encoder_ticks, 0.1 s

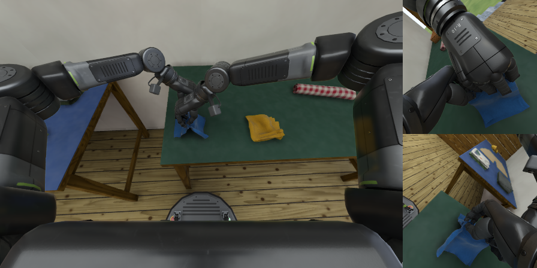R joints 108 20 -115 100 118 -34 -28, 415 53 900, 0 0 -100, -2 100 0, 0, tips 16 45 121, 24 59 126, 4 59 126, -12 52 122, -28 53 109. L joints 94 33 -98 86 116 -53 -45, 503 50 899, 1 -1 -100, -3 100 -1, 0, tips 15 -36 125, 22 -50 126, 4 -52 126, -13 -47 122, -28 -49 109. Torso joints 257. Base. Head 0 54. Camera 100 0 1331, 52 0 -85, 0 -100 0
3279,2277,741,3185,3390,1662,1729,0,16,45,121,24,59,126,4,59,126,-12,52,122,-28,53,109,3121,2423,939,3031,3369,1442,1533,0,15,-36,125,22,-50,126,4,-52,126,-13,-47,122,-28,-49,109,257,0,0,2048,2047,2667

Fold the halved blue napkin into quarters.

3302,2239,771,3161,3405,1635,1760,0,19,69,109,20,39,118,4,47,121,-12,52,122,-28,53,109,3144,2465,962,3043,3389,1392,1520,0,19,-73,107,18,-30,116,4,-42,120,-13,-48,122,-27,-49,109,258,0,0,2048,2047,2666
